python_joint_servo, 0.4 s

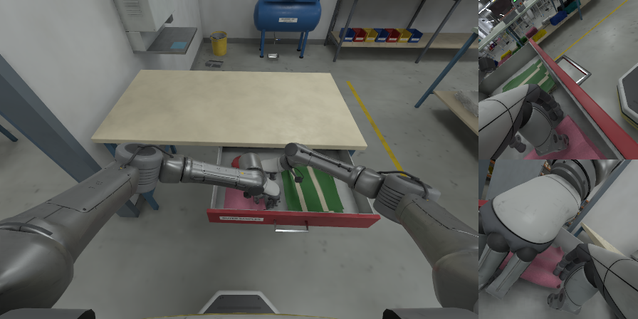R joints 44 34 -61 71 103 -44 -67, 630 -99 726, 2 20 -98, 11 97 20, 35, tips 14 25 134, 25 77 136, 6 76 136, -11 76 132. L joints 61 15 -93 81 70 -42 -14, 521 -104 727, 2 20 -98, 10 98 20, 35, tips 14 -25 134, 25 -76 135, 7 -77 135, -11 -77 131. Torso joints 792. Base. Head 0 50. Camera 134 -1 1485, 64 0 -77, 0 -100 0
right.servo_j([0.762, 0.587, -1.059, 1.236, 1.803, -0.759, -1.174])
right.gripper.move(0.035)
right.move_thumb(0.014, 0.025, 0.134)
right.move_index(0.025, 0.077, 0.136)
right.move_middle(0.006, 0.076, 0.136)
right.move_ring(-0.011, 0.076, 0.132)
left.servo_j([1.071, 0.264, -1.629, 1.417, 1.217, -0.727, -0.247])
left.gripper.move(0.035)
left.move_thumb(0.014, -0.025, 0.134)
left.move_index(0.025, -0.076, 0.135)
left.move_middle(0.007, -0.077, 0.135)
left.move_ring(-0.011, -0.077, 0.131)
torso.move(0.792)
base.move(0.000, 0.000, 0.000)
head.move(-0.001, 0.877)

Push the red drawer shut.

right.servo_j([0.760, 0.663, -1.055, 1.314, 1.789, -0.777, -1.133])
right.move_thumb(0.014, 0.025, 0.135)
right.move_index(0.025, 0.076, 0.136)
right.move_middle(0.006, 0.077, 0.136)
left.servo_j([1.083, 0.233, -1.601, 1.417, 1.211, -0.729, -0.218])
left.gripper.move(0.036)
